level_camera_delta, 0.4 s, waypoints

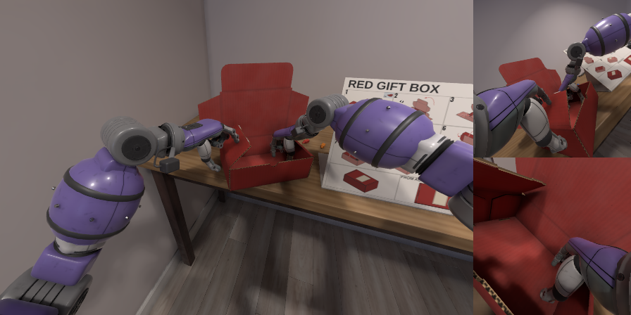R 146 331 479, 0 100 1, -47 -1 88, 34, tips 15 13 125, 15 81 126, 6 43 74, -10 40 66. L -26 244 377, 43 84 34, -54 54 -65, 51, tips 15 -2 124, 15 -92 125, 6 -44 74, -10 -40 66. Base. Head 6 34. Camera 349, 0 56 83, 100 0 0

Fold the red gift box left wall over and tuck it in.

R501509499500500499501t501499500i501498500m500500500r500500500 L514528522477492508501t500499500i500498501m500500500r500500499 B501500500
